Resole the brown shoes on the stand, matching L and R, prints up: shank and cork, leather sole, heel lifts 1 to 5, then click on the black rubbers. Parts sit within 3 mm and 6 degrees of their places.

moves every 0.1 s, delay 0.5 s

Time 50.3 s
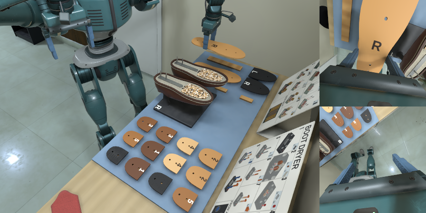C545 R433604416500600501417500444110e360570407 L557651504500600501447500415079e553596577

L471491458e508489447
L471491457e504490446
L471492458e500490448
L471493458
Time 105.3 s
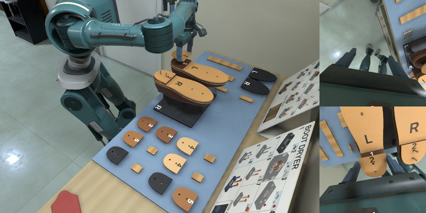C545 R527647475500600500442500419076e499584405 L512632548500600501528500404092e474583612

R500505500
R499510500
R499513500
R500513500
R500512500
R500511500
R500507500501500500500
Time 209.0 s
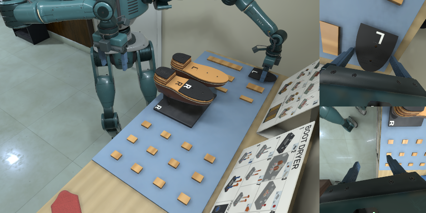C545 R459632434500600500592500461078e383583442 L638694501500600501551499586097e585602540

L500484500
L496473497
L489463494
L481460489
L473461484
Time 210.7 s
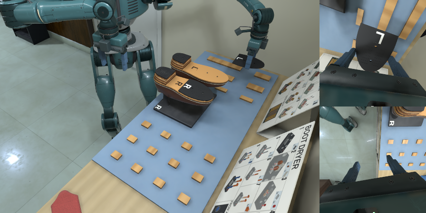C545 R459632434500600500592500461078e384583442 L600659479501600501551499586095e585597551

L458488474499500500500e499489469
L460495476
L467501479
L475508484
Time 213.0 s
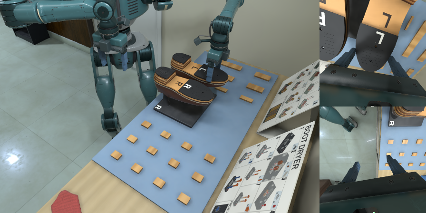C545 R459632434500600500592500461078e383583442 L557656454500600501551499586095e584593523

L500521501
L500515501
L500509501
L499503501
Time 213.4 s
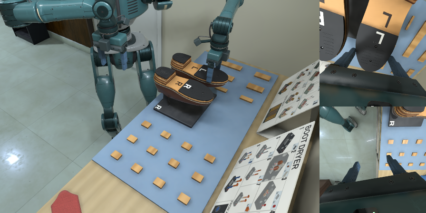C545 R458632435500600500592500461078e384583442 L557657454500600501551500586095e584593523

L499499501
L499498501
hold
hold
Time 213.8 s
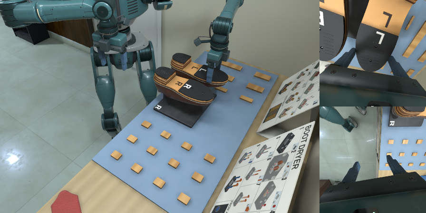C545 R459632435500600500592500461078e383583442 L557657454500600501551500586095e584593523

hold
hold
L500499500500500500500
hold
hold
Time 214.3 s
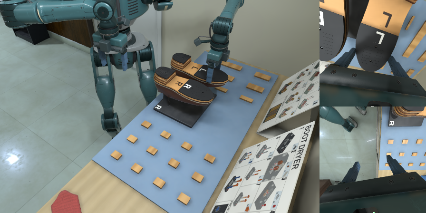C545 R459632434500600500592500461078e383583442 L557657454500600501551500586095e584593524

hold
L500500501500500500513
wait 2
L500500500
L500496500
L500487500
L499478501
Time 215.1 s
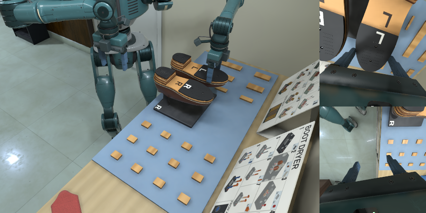C545 R459632434500600500592500461078e384583442 L557657454500600501551500586100e584593524

L497469502
L493464505
L486463511
L480469516
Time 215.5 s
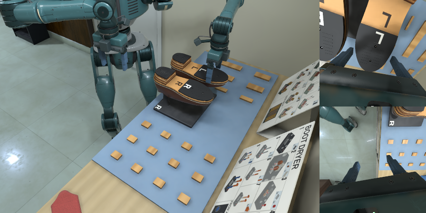C545 R459632434500600500592500461078e383583442 L557655454500600501551500586108e584593524

L476477518
L476486519
L478492518
L481497515
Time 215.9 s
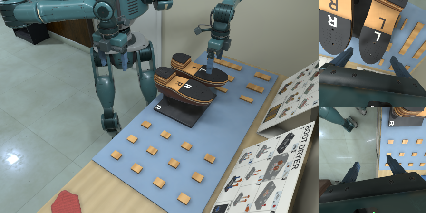C545 R459632434500600500592500461078e383583442 L555641456500600500551500586108e584590525

L485499511
L490500507
L495500503
hold
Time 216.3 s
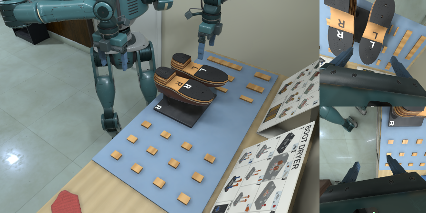C545 R459632434500600500592500461078e383583442 L545632464500600500551500586108e584588527

L500500500
hold
hold
hold
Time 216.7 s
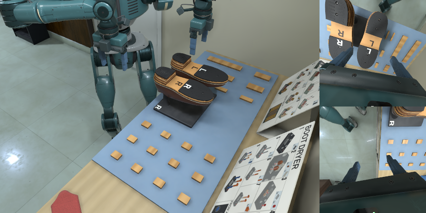C545 R459632434500600500592500461078e383583442 L539632468500600501551500586108e584588528

hold
hold
hold
hold
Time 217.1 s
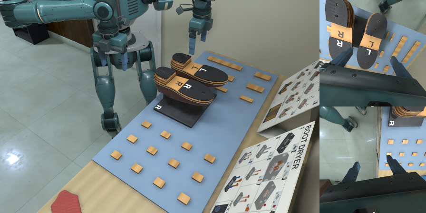C545 R459632434500600500592500461078e383583442 L539632468500600501551500586108e584588528

hold
hold
hold
hold
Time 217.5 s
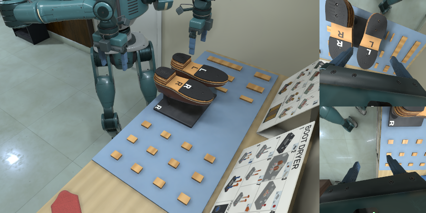C545 R459632434500600500592500461078e383583442 L539632468500600501551500586108e584588528

done
